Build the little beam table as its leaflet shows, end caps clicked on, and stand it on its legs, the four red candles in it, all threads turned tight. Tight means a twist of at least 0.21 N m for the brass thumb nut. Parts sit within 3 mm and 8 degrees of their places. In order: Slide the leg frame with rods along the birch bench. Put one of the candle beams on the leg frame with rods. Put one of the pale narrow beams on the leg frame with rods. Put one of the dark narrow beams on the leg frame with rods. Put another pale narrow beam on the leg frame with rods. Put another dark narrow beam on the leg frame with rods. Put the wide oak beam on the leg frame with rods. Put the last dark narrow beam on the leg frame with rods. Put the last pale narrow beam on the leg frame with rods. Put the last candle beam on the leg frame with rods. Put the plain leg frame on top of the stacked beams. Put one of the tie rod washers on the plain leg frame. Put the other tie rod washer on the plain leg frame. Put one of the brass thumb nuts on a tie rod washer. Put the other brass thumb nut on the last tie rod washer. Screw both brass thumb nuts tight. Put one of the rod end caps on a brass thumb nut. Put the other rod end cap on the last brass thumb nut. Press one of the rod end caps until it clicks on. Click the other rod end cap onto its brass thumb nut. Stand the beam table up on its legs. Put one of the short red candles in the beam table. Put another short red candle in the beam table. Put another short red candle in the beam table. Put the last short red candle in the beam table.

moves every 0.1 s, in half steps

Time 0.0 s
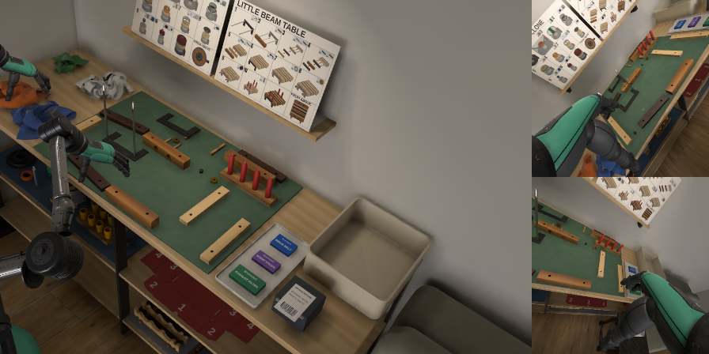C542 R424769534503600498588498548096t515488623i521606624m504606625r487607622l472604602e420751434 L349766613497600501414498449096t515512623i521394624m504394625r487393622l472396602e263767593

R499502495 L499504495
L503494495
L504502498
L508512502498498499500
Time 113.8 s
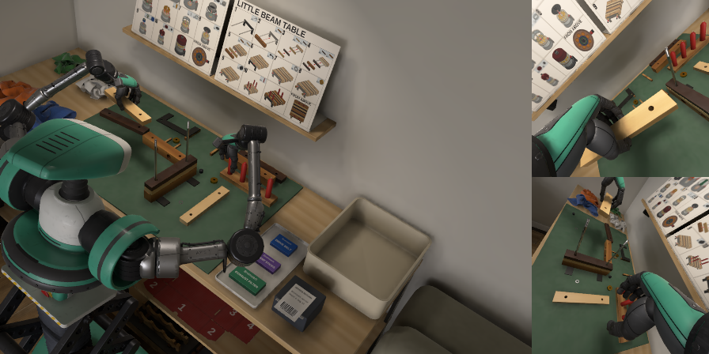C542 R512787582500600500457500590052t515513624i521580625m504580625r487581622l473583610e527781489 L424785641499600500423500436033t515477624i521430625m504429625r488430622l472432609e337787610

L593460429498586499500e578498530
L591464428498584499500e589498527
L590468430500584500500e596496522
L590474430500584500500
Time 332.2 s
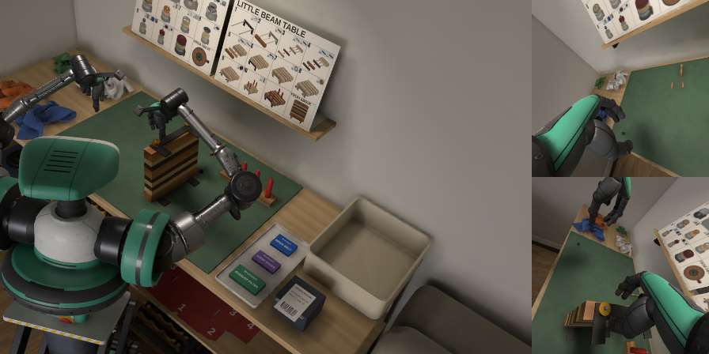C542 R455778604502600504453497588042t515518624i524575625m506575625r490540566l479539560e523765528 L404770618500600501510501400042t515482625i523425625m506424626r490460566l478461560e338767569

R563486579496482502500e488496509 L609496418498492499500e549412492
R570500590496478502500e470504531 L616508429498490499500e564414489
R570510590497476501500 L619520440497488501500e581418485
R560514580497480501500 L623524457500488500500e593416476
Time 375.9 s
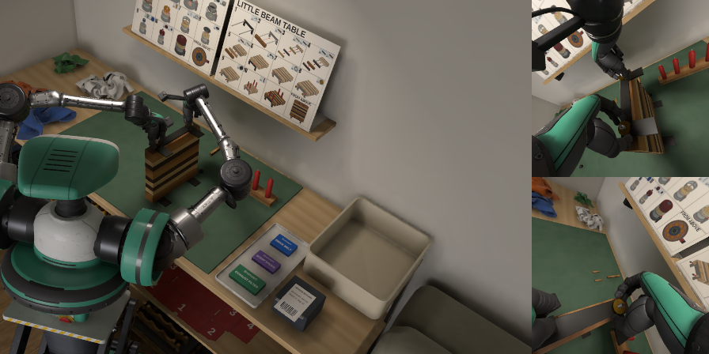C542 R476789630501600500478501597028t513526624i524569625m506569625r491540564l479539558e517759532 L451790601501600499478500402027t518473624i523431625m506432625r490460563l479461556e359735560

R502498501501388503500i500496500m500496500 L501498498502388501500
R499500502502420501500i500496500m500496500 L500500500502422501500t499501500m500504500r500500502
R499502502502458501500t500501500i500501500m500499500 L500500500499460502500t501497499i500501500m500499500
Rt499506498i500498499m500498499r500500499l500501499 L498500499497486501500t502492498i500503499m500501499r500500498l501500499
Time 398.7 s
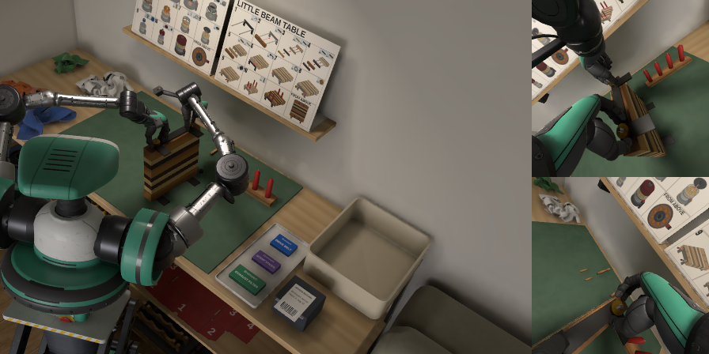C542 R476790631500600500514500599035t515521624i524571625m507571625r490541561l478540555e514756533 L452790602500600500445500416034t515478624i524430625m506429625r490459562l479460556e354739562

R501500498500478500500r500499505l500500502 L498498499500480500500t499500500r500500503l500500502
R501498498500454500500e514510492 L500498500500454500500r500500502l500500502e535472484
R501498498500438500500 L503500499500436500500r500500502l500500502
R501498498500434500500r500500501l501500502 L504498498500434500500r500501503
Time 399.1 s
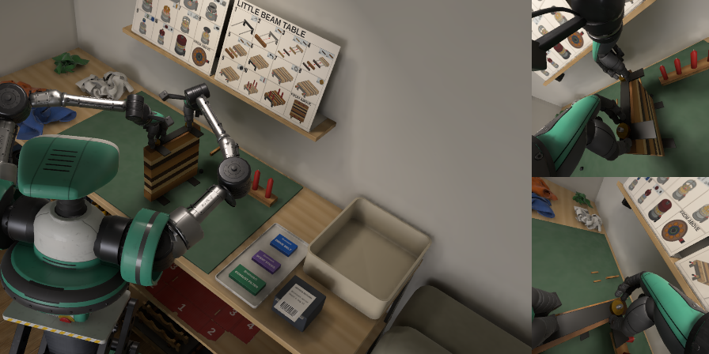C542 R476790631500600500482500598034t515522624i524571625m507572625r490540565l478539557e516758532 L452790602500600500474500403034t515478624i524429625m506429625r490459565l478461559e359735560

R501500498500452500500r500500501 L501498498500454500500r500501501
R500500500 L499500502500478500500r500501501
Rl500500501 L497500501
Rl500500501
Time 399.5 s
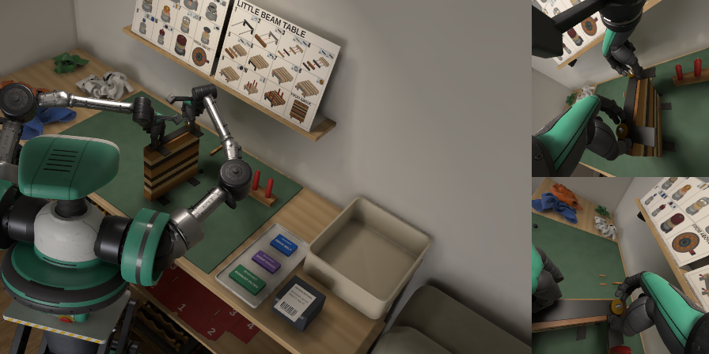C542 R476790631500600500467500595034t515522624i524571625m507572625r490540566l479539559e517760533 L451790602501600500489500401034t515478624i524429625m506429625r490460566l478461559e365733558

hold
hold
Rm500499500 L498500499t500499500
Rt500502500i500498500m500498500 L496500500t500496500i500501500m500502500
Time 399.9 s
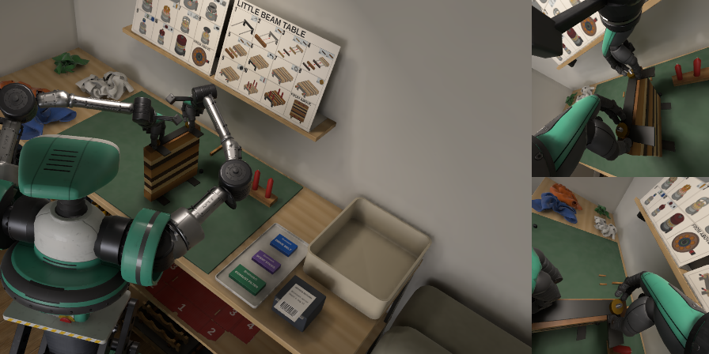C542 R476790631500600500468500595034t515522624i524571625m506571625r490540566l479539559e517760533 L451790602500600500489500401034t515478624i524429625m506429625r490460566l478461559e365733558

Rt500504499i500499500m500499500 Lt500498500
Rt501512498i499495500m500495499r500500498l500500498 Lt500494499i500503500m500503499
Rt500501500i500501500m500499500r499500500l501500500 Lt501485497i499508499m500508498r500500497l501500498
Rt500508498i500497499m500496499r500500499l500500499 L500498500t500497500i500503500m500503500r500499500l501500500
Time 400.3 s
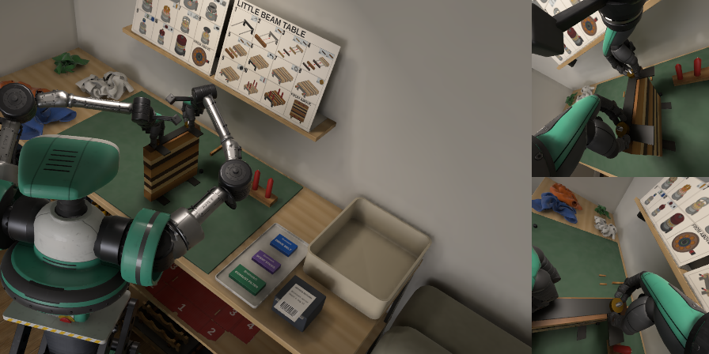C542 R476790631500600500468500595027t516527624i523569625m506568625r490540565l479539559e517760533 L451790602500600500489500401023t515471623i523434625m506433624r490460565l479461558e364733558

Rt501518494i499492498m499492497r500501498l500500498 Lt500504501i500503501m500499501r500500501
Rt503532487i498484495m499486494r500500497l500500497 Lt500501500i500499500m500500501
Rt504535484i498483495m499485494r500500497 Lt502484496i499507498m500508497r500500499l500500499
Rt504535484i498481494m500486495r500500497l501501498 Lt503468488i498514495m499516493r500500497l500500497
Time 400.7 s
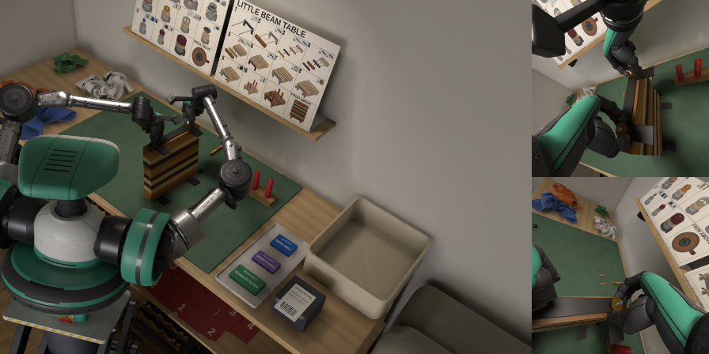C542 R476790631500600500468500595018t515532623i523567625m505562623r490540562l479539556e517760533 L451790602500600500489500401021t515470624i523436624m506433625r490460565l479461559e364733558

Ri498480493r500500497l501501498 Lt505462483i498518494m499520491
Rt504535484i497479493l501501498 Lt504464483r500500497l501500497
R497500501500498500500r500501497l500501498 Lt504470488i498514496m500517493r500500497
R497500501500500500500t504534484i497480493l500500498 L500500500500502500500t504472488i498512496l501499498
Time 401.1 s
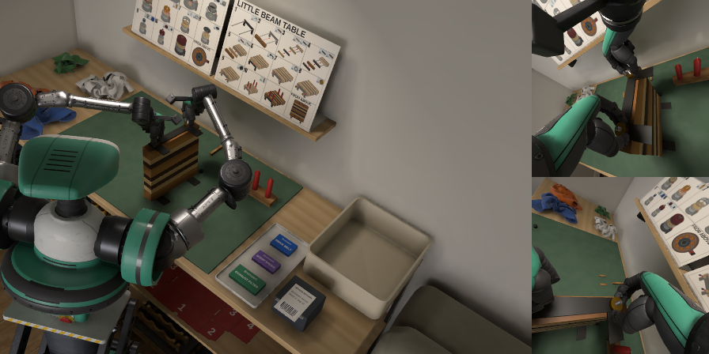C542 R476790631500600500467500594017t515532623i523567625m506562624r490541559l479541553e517760533 L451790602500600500489500401018t514469623i524439624m506433625r490460562l479460555e364733558

R500500500500512500500t504531486m499488495r500501497l500500498 L498500499500512500500t505470487m499519492r500500497l500500498e491498499
R500500500500526500500t504530487i498481494m499489495l500501498 L498500499500524500500t505469486i498512495l500500498
R499500502500534500500t503528488i498482494m500490496r500501498 L498500499500532500500t504472488i498511496m499517493r500499497l500500498
R499500502500534500500i497483494m500491496 L499500502500534500500t503474489i498510496l500499498
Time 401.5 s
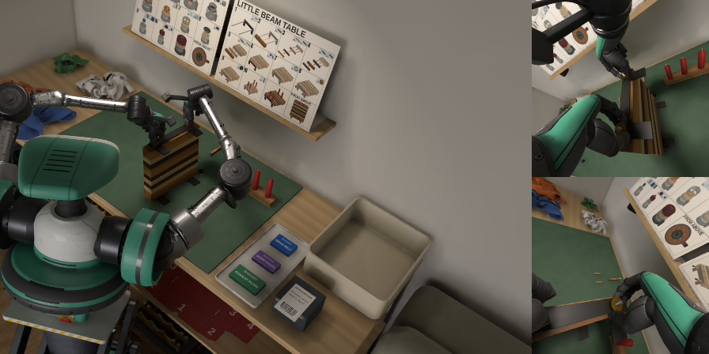C542 R476790631500600500484500599017t513532623i525566625m506562624r490542557l478542551e517759532 L451790602500600500472500404017t517468623i524439624m504434625r490460559l479460553e361734559

R499500502500534500500t505526489i497484495 L499500502500534500500t501475490m501516493r500499498
R502500501500534500500t507525490i496485495m500491496r499501499e489478503 L500500500500534500500t499482494i498506498m501512496r500499498l500499499
R502500501500536500500i497486495 L500500500500534500500t497484495i499505498m501510496l500499499
R502500501500534500500t510525491i497487496 L500500500500532500500t497481494i499507498m501511496r499499499
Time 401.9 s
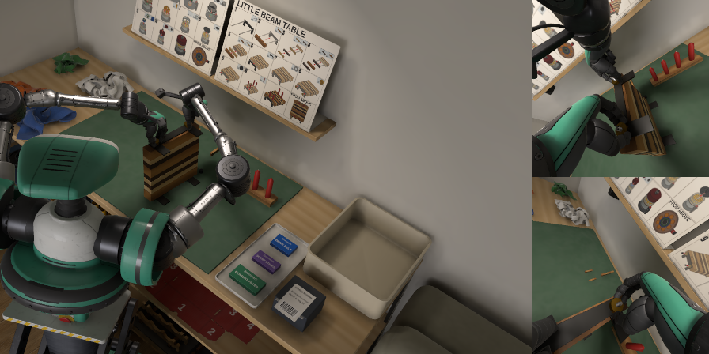C542 R476790631500600501507499600017t510531623i524565625m507563624r490543556l478542551e515755532 L451790602500600500451500413017t519468624i523438624m505435625r490459557l478459551e355737561

R501500503500522500500t511525491m499491497 L500500500500522500500t496478492i499509497m501512495r499499499
Rt513525491 Lt495475490i498511496m501514494r499498499
Rm499495498
Rt510522492i497485495m500499500 Lt496474489i499509497m500517493
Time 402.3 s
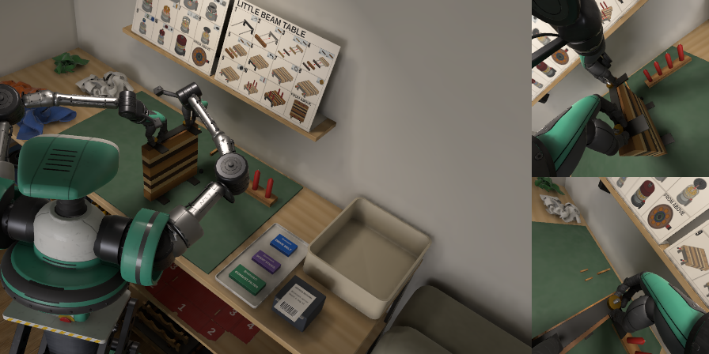C542 R476790631500600501513499599012t514535623i524568626m505556621r489543556l478542551e514755533 L451790602500600500445500417011t515466623i522446622m507434625r490457556l478458551e353739562

Rt507518493i497482494m500503501 Lt499483494i501498502m499515495
Rt507516494m501504502 Lt499485495i501496503
Rt504508497i499491497m500501500 Lt499492498i500498501m500508498
Rt500501500i501500500m500498499 L499500502t500499500i499502498m500500499
R498500499498502499500t500499500i500501500m499498499 Lt500500499i499502498m500499500
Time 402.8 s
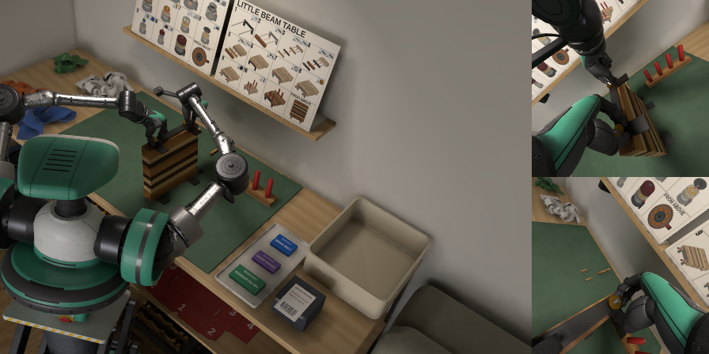C542 R476790631500600500513500599015t514533623i525569625m506558622r489543556l478542551e514755533 L451790602500600500445500417014t515468624i522445622m507433626r490457556l478458551e353739562

Rt500499500i500502500m500500499 Lt500500499i500500499m500498500
Rt501499500i499502500m500502500 Lt500501500i500498500m500498500
Rt501498500i499502500m500503500 Lt500502500i500497500m500497500
Rt501489501i499507500m500512502r500499504l500499503 Lt500510501i501488502m500494500r500502504l500501503
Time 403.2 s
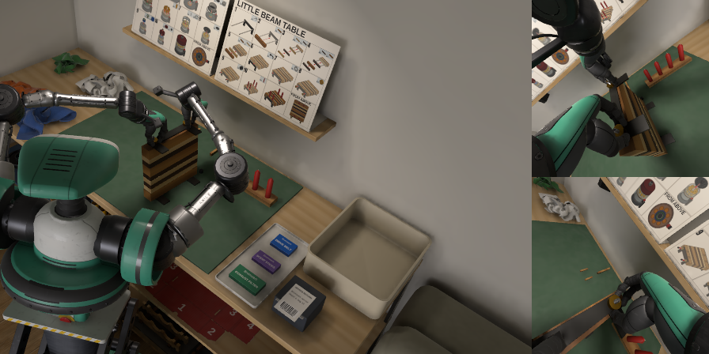C542 R476790631500600500514500599020t514531623i524572626m505560622r489543556l478542551e514755533 L451790602500600500445500417019t516470623i522442622m507430626r490457556l478458551e353739562

Rt501486501i500505500m500512503 Lt499512501i501487503m500496500r500501503
Rt501490501i500502500m501510503r500498507l501498506 Li501488502r500502507l501502506
Ri500498500m501505502l500499503 Lt500504500i501493501r500500504
Ri500497500r500501503l500500503 Lr500500504l500500503
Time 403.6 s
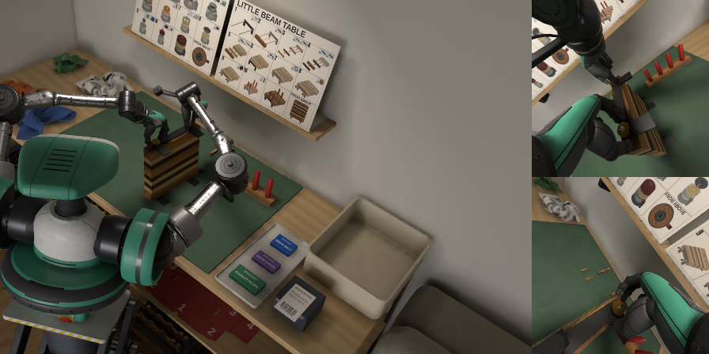C542 R476790631500600500514500599039t515520624i524575626m506572625r490541563l478540556e514754533 L451790602500600500445500417038t515480624i524428625m507426626r490459562l479461557e353739562

Rm500502500r500500502l500500502 Lr500500502l500500502
Rt500501500r500500502 Lr500500502l500500502
hold
Rr500500502l501500501 Lr500500502
Rr500499501 Lr500501501
hold
Ri500499500l500499501 Lt500499500m500501499r500501501
Rt500505499i500497499m500498499r500500499l500499500 Lt500496500i500501500m500503499r500501500
R503498499t499500500i500499500m501500500r500500501l500499501 L502500501t500499500m500501499
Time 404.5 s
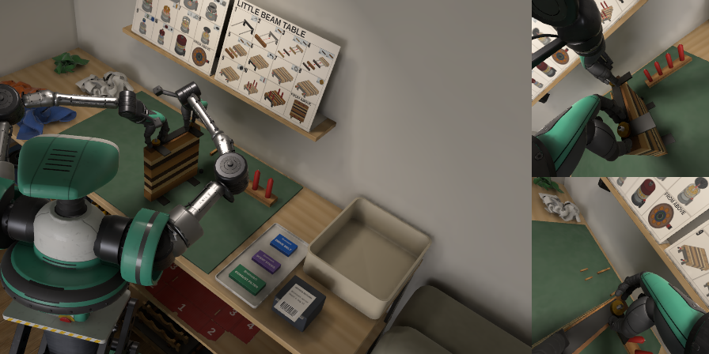C542 R476790631500600500514500599037t515521624i524572625m506573625r490540566l478539559e514754533 L451790602500600500445500417037t515479624i524427625m507428625r490460566l478460559e353739562

Rt499500500m500499500 Lt500497500m500502500
Rt500498501r500500501 Lt500501500m500499500
hold
R498500499 L500498500i500499500r500499501
hold
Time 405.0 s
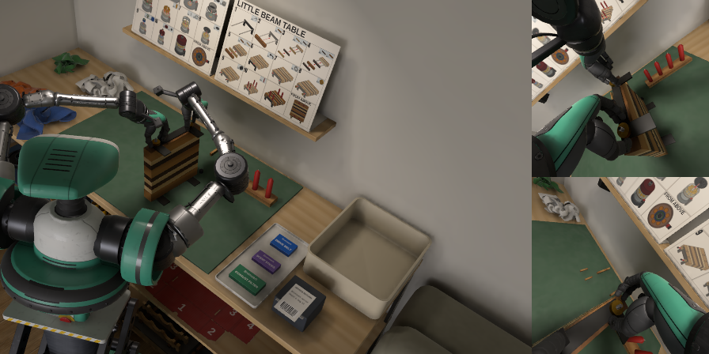C542 R476790631500600500514500599037t515521625i524572625m506572625r490540567l478539560e514755533 L451790602500600500445500417036t515478624i524428625m507428625r490460566l478460559e354739562

Ri500501500m500501500 Lt500501500m500499500
R501500498 L498500503
hold
hold
hold
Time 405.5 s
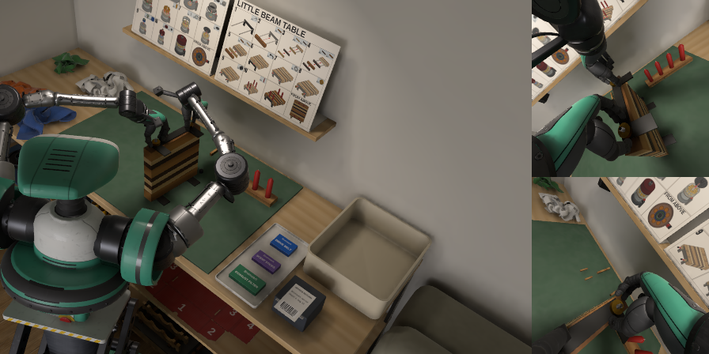C542 R476790631500600500514500599037t515521625i524573626m506573625r490540567l478539560e514755533 L451790603500600500445500417037t515479624i524427625m507427625r490460567l478460559e354739562

R501498498502474501500t500501500i500498500m500499500 L499498497498474499500t500499500i500501500m500501500e518482490
R499498497502446501500 L499498495498448499500t500496500r500500499
R502498497502432501500i500499500 L501498494500432500500t500499500
R502498497500436500500 L503498495499436502500t500496500i500501500m500502500
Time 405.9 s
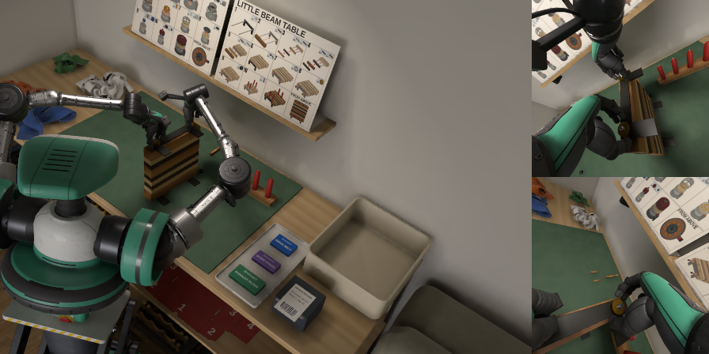C542 R476790631500600500485500599035t515522625i524572625m506572625r490540567l478539560e517758532 L451790602501600499470500404034t515477624i524428625m507428625r490460566l478460559e359735560

R500498500500458500500 L501498498499458502500t500502500i500500501m500501500
L500500500500482500500
R497500501500496500500 L497500501
hold
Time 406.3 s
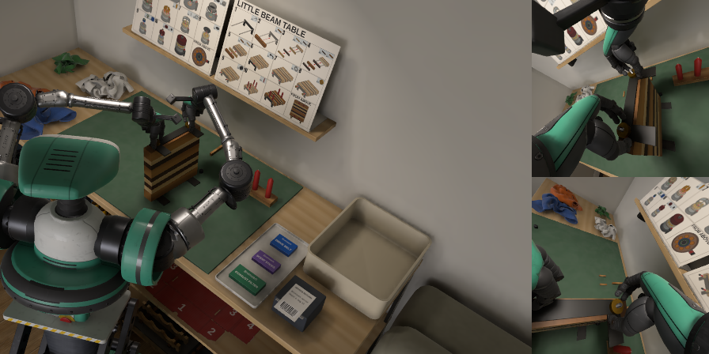C542 R476790631500600500467500594035t515522625i524572626m506572625r490540567l478539560e517760533 L451790602501600499489499401035t515478624i524428626m507429625r490460566l478460559e364734559

hold
R501498498
hold
Rt500502500i500499500 Lt500499500i500501499
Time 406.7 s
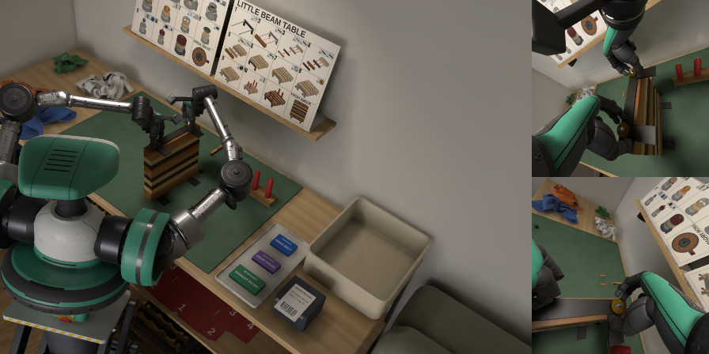C542 R476790631500600500467500594035t515522625i524572626m506572625r490540567l478539560e517760532 L451790602500600499489500401035t515479624i524428626m507429625r490460566l478460559e364733559

Rt500501500m500499501 Lt500496500i500503499m500501500
Rt500503500i500497500m500498501 L498498499502500501500t500498500e506492494
Rt500504499m500499500r500500499 Lt500497500
Rt500510498i499495499m500496498r500501498l501501498 Lt501488498i499506499m499506499r500500498l501500499
Rt500501500i500499500m500498500r500500499l501500500 Lt500499500i499500500m500501500r500500501l501501501
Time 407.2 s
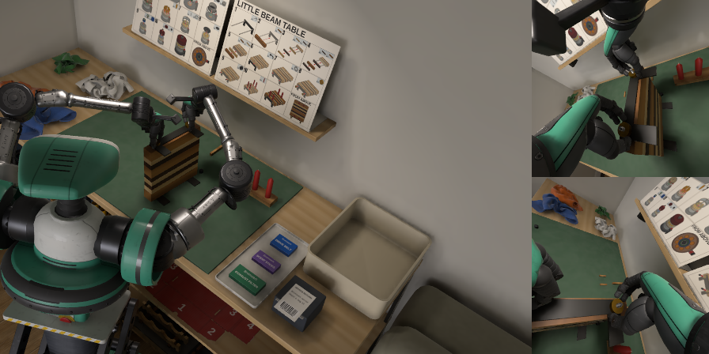C542 R476790630500600500467500594028t515526624i524569625m506570625r490540566l478539559e517760532 L451790602500600500489500401028t515474624i524432625m506431625r490460565l478460559e364732558

R498500499t500498500i500497500m500497500 Lt501491498i499504499m500504499r500500499l501500499
Ri500496500m500496500r500500501l500500501 Lt502480494i499508498m500508497r500500497l500500498
Ri500495500m500495500 Lt504466486i498517495m499515494r500500497l500500497
Ri500499500m500495500 Lt504465484i498517495m499514494r500500497l501500497
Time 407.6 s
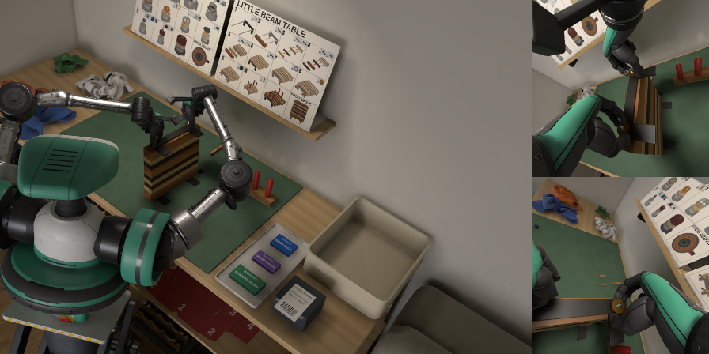C542 R476790630500600500467500594026t515525624i524566626m506566625r490540566l479539560e517761532 L451790602500600500489500401020t515470623i523435624m506436623r490460563l479461557e364732558

Ri500499500m500501500 L501500503t504463483i498519494m499515494r500500497
Rt501515496i499492497m500494497r500500498l500500499 Lm500515494l501499498
Rt503530490i498484495m499487494r500500497l501500497 Li498519493r500500497l500500498
Rt504539483i497479492m499481491 Lt505464483l500500498
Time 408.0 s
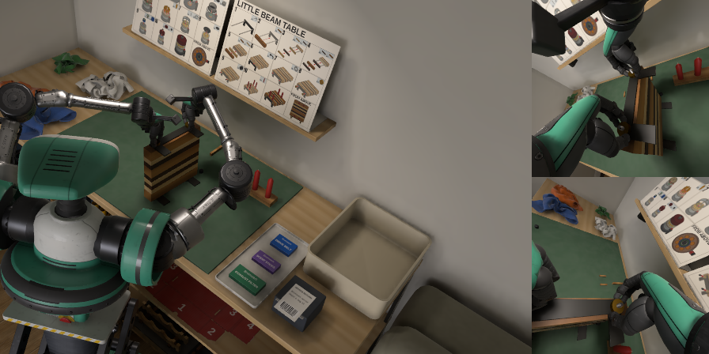C542 R476790630500600500467500594021t515529623i524564625m506564625r490540565l479539559e517761532 L451790602500600500489500401019t515470624i523436625m506437624r490460560l479460554e364732558

Rt505536484r500500497l501501497 Lt504466484i498516494m500513494r500499497l500500498
Rt506537483i496480492m500481491r500500497l501500497 Lt504468486m499512495l500499498
R502500501499502502500t506536484 L502500501500502500500t503469487i498515495r500499498
R502500501499514502500t506533485i496481493m500482492r500500497l500500498 L501500503500514500500t503470487i497514495m499511495r500499498l500499499
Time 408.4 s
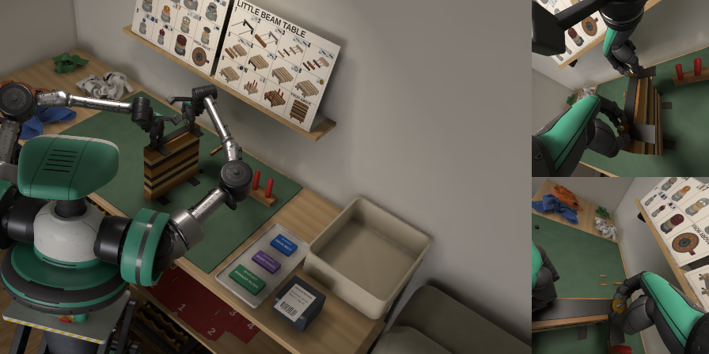C542 R476790630499600500468500595019t514530624i524563625m507564624r490540561l479539555e517761532 L451790602500600500488500401019t515470624i524436625m505437624r490459557l479459552e364732558

R502500501500526500500t505531487i497482494m499484493l500500498e499484497 L501500503499526502500t503471488m500511496l500499499
R500500500501534498500t505529488i498484494m499485494r500501497l500500498 L499500502500532500500m501510496r499499499
R500500500500536500500t506527490i498484495m498486494l500501498 L501500503500534500500r499498499
R500500500500534500500t507525491i497486495r500501498 L501500503500536500500t500472488
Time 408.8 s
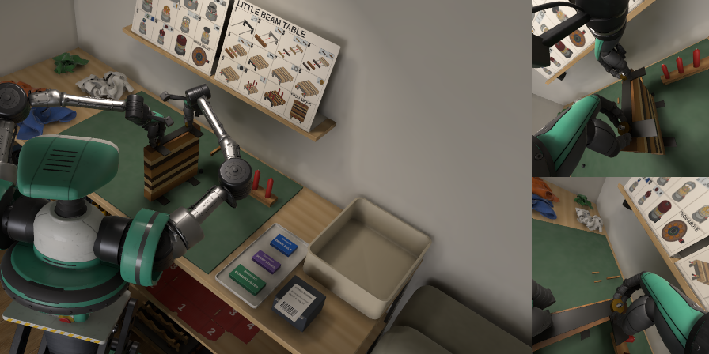C542 R476790630499600500490500599019t513530623i525563625m506564625r490541558l479540552e517758532 L450790602499600500467500405019t519470624i523435625m506438624r490457556l478458551e359735559

R502500501500534500500t507518495i497490497m499490496r500501498l500501499 L502500501500536500500
R502500501500534500500t506515496i498492498m501491497l500501499 L502500501500536500500
R503500502500534500500t506517495i498491498r500501499 L504500500498534499500t496470487i499516494e477514507
R503500499498522499500t506520494i498490497m500489496r499501499l500501499 L504500500498522499500t495469487i499517494
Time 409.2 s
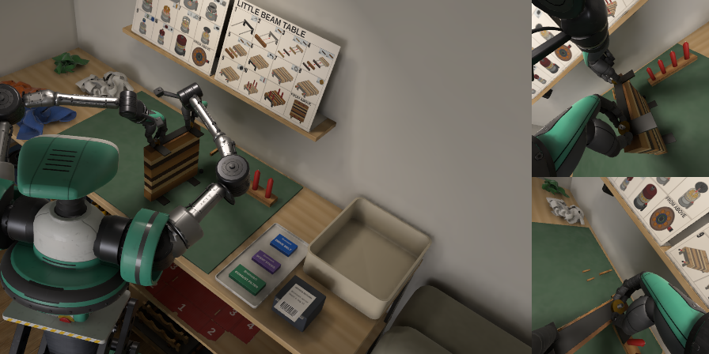C542 R476789631500600501512499599020t513528624i524562625m507564625r490542556l478541551e515756532 L450790602500600500447500415019t521470623i523435625m506438624r490457556l478458551e354738561

R503500499t507523492m499488495
Rr499501499 Lt494469486
Rt508521493 L504500498500502500500
Rr500501500 Lt493469487
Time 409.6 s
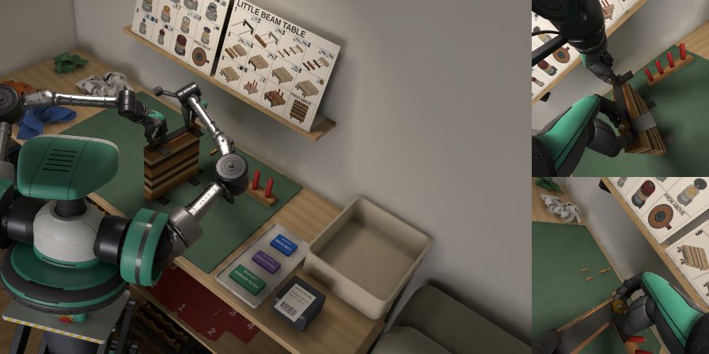C542 R476789630500600500513500599019t513529624i524562625m506564625r489543556l478542551e515755533 L450790602500600500446500416019t521470623i524435625m506438624r490457556l478458551e354738561

hold
Rt504511497i499495498m500494498 Lt495484495i499508498m500505498
Rt499500500i500500501m500500501 Lt501500500i499500500m500501500
Rt500499500i500501500m500501500 Lt501501500i500499500m500499500
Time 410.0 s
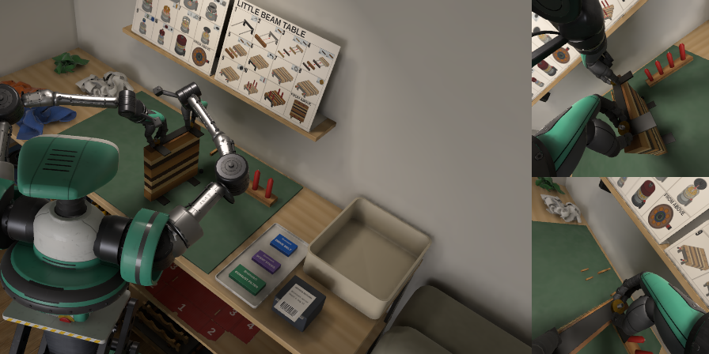C542 R476789630500600500513500599022t512528624i524563626m506565626r490543556l478542551e515755533 L450790602500600500446500416021t521471624i524434625m506437624r490457556l478458551e354738561

Rt500499500i500502500m500502500 L503500499t501501500i500498500m500498500
Rt501498499i500502499m500502499 L503500499t500501500i500498500m500497500
Rt500498500i499502500m500503500 Lt500502500i500497500m500497500
Rt501494500i499508500m500505500r500498503l500499503 Lt497506500i500496500m500494501r500502504l500501503
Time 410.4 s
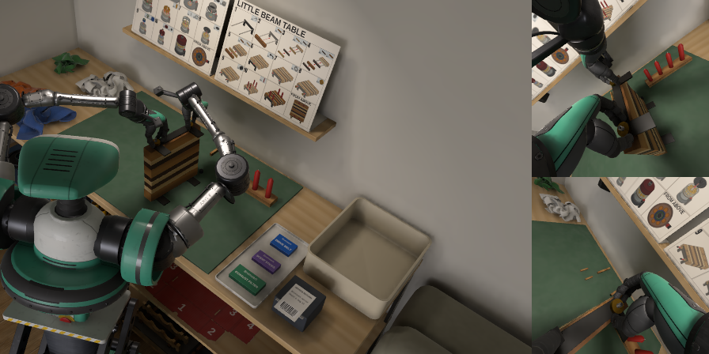C542 R477790630500600500514500599027t513525624i524566626m506568625r490543556l478542551e515755533 L451790602500600500445500416026t521474624i524431625m506434624r490457556l478458551e354738562

Rt501496501i499508500r500499504 Lt495506500
Rt502497501m500503500r500498507l501498506 Lt495504500m501496501r500502507l501502506
Ri500501500l500499504 Lr500500504
Rt501500500r500500504l500500503 Lt498500500r500500504l500500503
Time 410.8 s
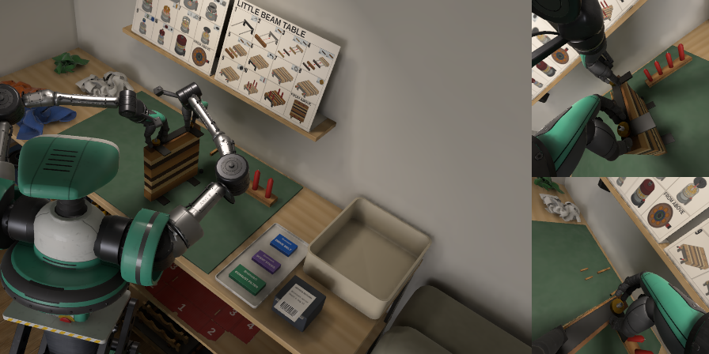C542 R476790630500600500514500599036t515521625i523573626m506572625r490541563l478540556e515755533 L451790602500600500445500416035t516478624i524429625m506429625r490459562l479461557e354738561

Rr500500502l500500502 Lm500499500l500500502
Rr500500502 Lr500500502
Lr500500502
Rr500500502l501500501 Ll501500501
R500500500500496500500r500499501 L500500500500496500500r500501501l501500501
R502502501500476500500 L501500498500476500500r500501501
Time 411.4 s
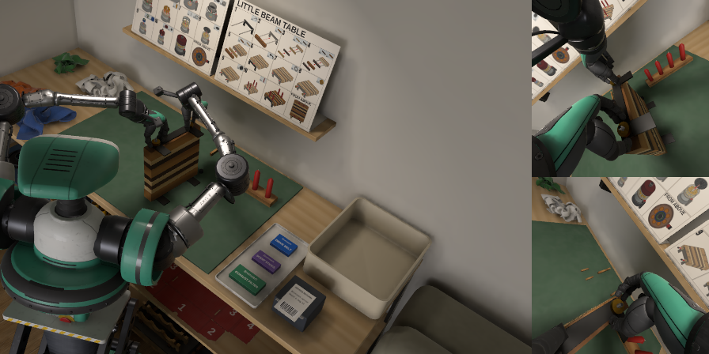C542 R476790630500600500511500599035t515522624i523572626m506572625r490540566l479540559e515755533 L451790602500600500447500415035t515478624i524429625m506428625r490459566l479461559e354738561

R504502500502454501500l500499501e517516491 L503502499500454500500
R504502500502438501500 L505502499500440500500
R503500499502436501500 L503502499500436500500
R500500500500436500500 L501498498502436501500e558476481
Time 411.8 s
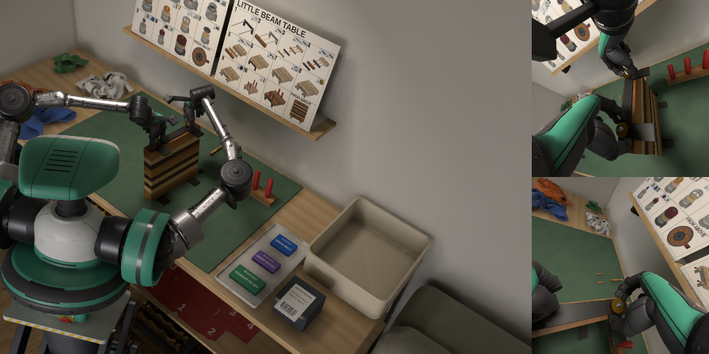C542 R477790631500600500471500596035t515522624i523572626m506572625r490540566l478539559e517759532 L451790602500600500485500401035t515478624i524429625m506428625r490460566l479461559e362734559

R499500502500440500500i500499500 L497500501502440501500i500499500
R497500501500460500500t500501500 L500498500500460500500t500496500i499501500m500502500r500500499
R500500500500482500500 Lt500499500i500500501m500501500r501500500
L500500500500498500500t500497500i500502500m500501500r500500499
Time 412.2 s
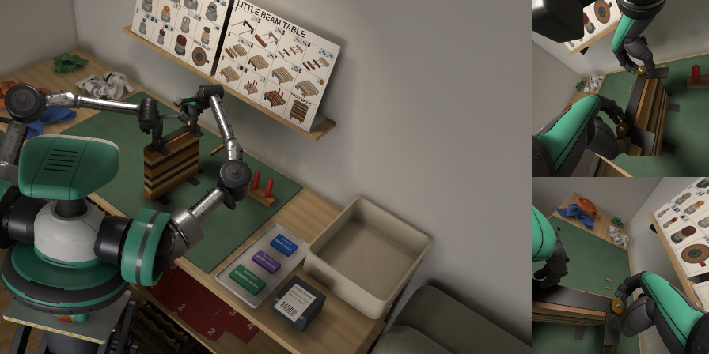C542 R477790631500600500450500586034t515523624i523571626m506572625r490540566l478539559e516762534 L451790602500600500508500400032t515476624i524429626m506429625r490460566l479461559e370732557

Lt500502500i500500501m500499500r500500501
Li500500499
Li500499500
hold
Rt500501500i500498500m500499500
Rt500508499i500495499m500496499r500501499l501500499 Lt500492499i499504499m500504499r500500498l500500499
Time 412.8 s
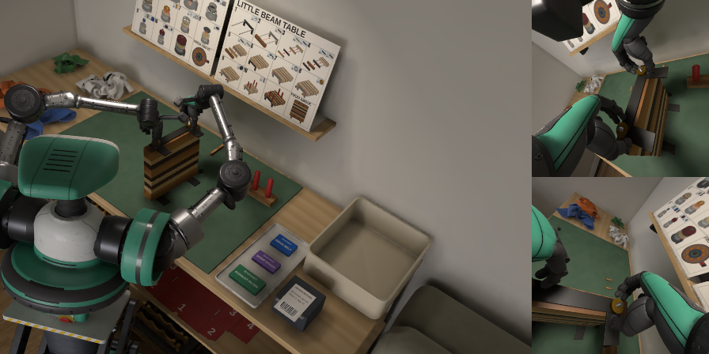C542 R477790631500600500450500586033t515523624i523570626m506571625r490540566l478539559e516762534 L451790602500600500508500400035t515478624i524429625m506429625r490460567l479461559e370732557

Rt501517496i499491498m500492497r500500497l501500497 Lt501482496i499509498m500508498r500500497l500500497
Rt502521495i499490498m500490497 Lt502473492i498514497m499513496r500500497
Rt500496501i500502501m500501501r500500501l500500501 Lt502479493r500500497
Rt500493501m500504502r500500502l500500502 Lt501487497i500506499m500507498r500500497l501499498
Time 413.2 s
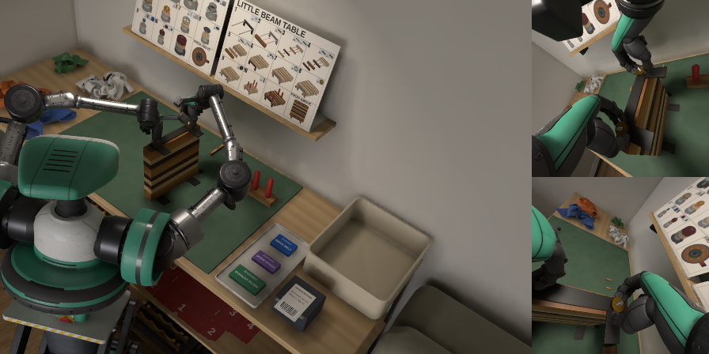C542 R477790631500600500450500586024t515529624i523568626m506567624r490540564l479539558e516762534 L451790602500600500508500400020t515469623i523435624m506434624r490460563l479461556e370732557

Rt501510497i499494498m500496499r500501501l500500501 Lt502479493i499510497m500511496r500500497l501499498
Rt503528490i499485495m499487495r500501498l500501498 Lt504467485i498516494m500516493r500500497l501499498
Rt504540482i498479493m499481492r500500497l501500497 Lt504465483m499517493r500500497l500500498
Rt504536483r500500497l501501497 Lt505464483i498518494m499519493l500500498
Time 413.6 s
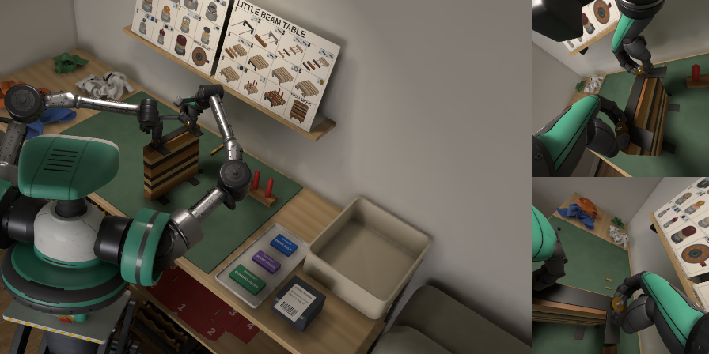C542 R477790631500600500450500586018t516532623i524566625m506564624r490540563l479539557e516762534 L451790602500600500508500400019t515468623i523436624m506434624r490460559l479460554e370732557

Rt504536483i497479493m500484493r500500497 Lm499519492r500499497l500500498
R500500500t504535483r500500497l500501498 Lm500520491l500499498
R500500500500508500500r500500497l500500498 L500500500500506500500i497515494
R500500500500518500500t504533485i496480493m499485494l500500498 L498500499500518500500t504467485i497513495m500518492r500499499l500499499
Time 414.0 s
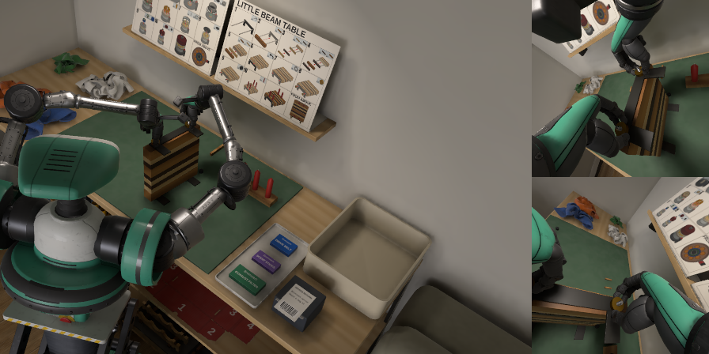C542 R477790631500600500453500588018t515532623i525566625m507564624r490540560l479540554e516762534 L451790602500600500505500400018t515469623i524438624m506434624r490459557l478459552e369732557

R500500500500528500500t504531486i496482493m499486494r500501497l500501498 L497500501500528500500t504469487i497512496m500517493
R500500500500532500500t504529487i496483494m499487494l500501498e506484490 L497500501500532500500t503470487i498512496m500516493r499499499e469502505
R500500500500534500500t505527489i496484495m500488495 L499500502500532500500t501471488m500515494r499499499
R502500501500532500500t506526489i496485495r500501498l500501499 L500500500500532500500t499472488m500514494r499498499
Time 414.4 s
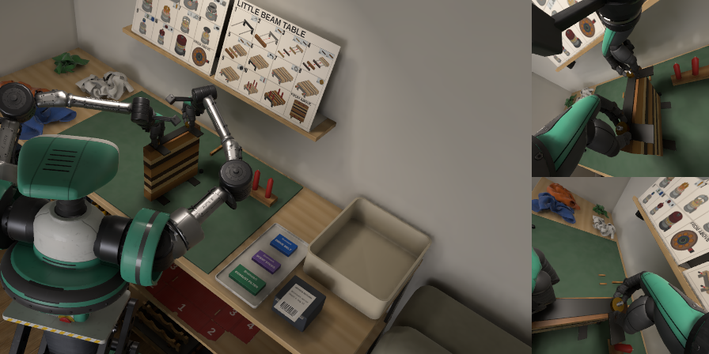C542 R477790630500600500472500596018t512532623i525566625m506564624r490541557l478541552e517760532 L451790602500600500484500401018t519469623i524437625m506436624r490458556l478458551e364733558

R501500503500526500500t508525490l500501499 L502500501500524500500t498473489i498512496m500513495
R499500502t507518494i497488496m500493497 L502500501500514500500t497474489m500512495
Rt508518494m499495498r499501499 Lt496474490
Rt508521493i498487496m499493498 Lt495474490
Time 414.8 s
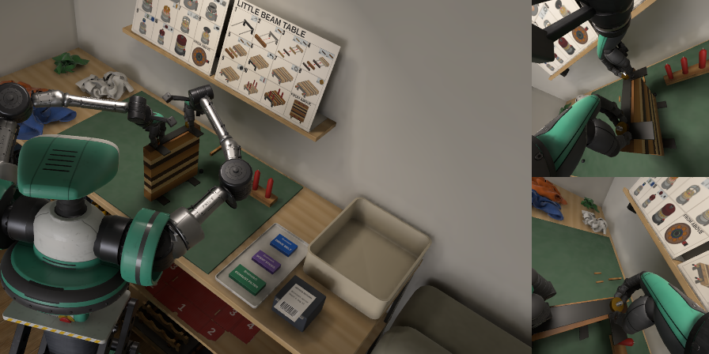C542 R477790631499600500481500598018t512531623i524566625m506563624r490542556l478542551e517759532 L451790602500600500475500403018t520469623i523437625m505435624r490457556l478458551e361734559

Rt509524491i498486496m499491497
R499500502500502500500t510528489i498484495m500490496r500501500 L499500502500502500500
R499500502500510500500t510528488 L499500502500510500500
R498500499500518500500i497483494 L500500500500520500500t494474489i499511496
